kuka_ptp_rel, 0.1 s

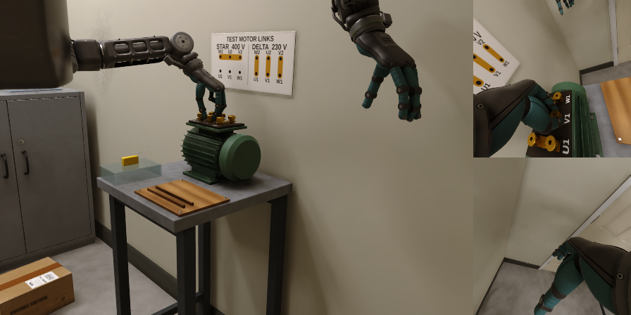R joints 106 -6 -127 50 -76 100 -40, 630 -67 277, 3 3 -100, -7 -100 -3, 96, tips 15 -12 123, 21 106 124, 4 106 125, -13 107 122. L joints 13 65 -6 85 92 -71 -50, 517 498 187, 0 1 -100, -71 71 0, 10, tips 25 -35 124, 23 -63 127, 6 -56 124, -10 -43 56. Torso joints 358. Base. Camera 31 -580 370, 46 85 -26, 88 -47 2

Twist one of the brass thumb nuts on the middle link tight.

R: PTP_REL {A1 0.04, A2 0.08, A3 0.01, A4 0.24, A5 0.02, A6 -0.02, A7 0.13}
L: PTP_REL {A1 1.98, A2 -0.73, A3 -1.05, A4 -1.65, A5 0.42, A6 -2.51, A7 -3.46}
L: GRIP(0.1)
L: SET_thumb({thumb_x -1.6, thumb_y 0.2, thumb_z -0.3})
